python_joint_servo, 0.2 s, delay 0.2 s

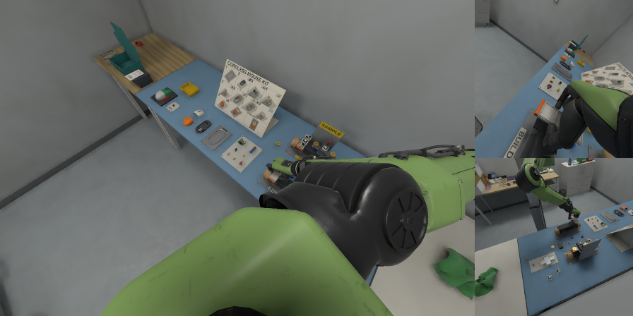R joints -57 66 118 -19 54, 246 -340 125, 1 0 -100, 97 25 1, 19, tips 17 23 107, 17 69 108, 6 45 62, -10 43 55. Torso joints 875. Base. Camera 105 -35 812, 40 -26 -88, -54 -84 0
arm.servo_j([-1.003, 1.146, 2.063, -0.324, 0.934])
arm.gripper.move(0.019)
arm.move_thumb(0.017, 0.023, 0.107)
arm.move_index(0.017, 0.069, 0.108)
arm.move_middle(0.006, 0.045, 0.062)
arm.move_ring(-0.010, 0.043, 0.055)
torso.move(0.875)
base.move(0.000, 0.000, 0.000)

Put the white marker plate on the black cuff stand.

arm.servo_j([-1.005, 1.152, 2.067, -0.328, 0.939])
arm.gripper.move(0.004)
arm.move_thumb(0.018, 0.030, 0.105)
arm.move_index(0.018, 0.061, 0.105)
arm.move_ring(-0.010, 0.043, 0.056)
torso.move(0.848)
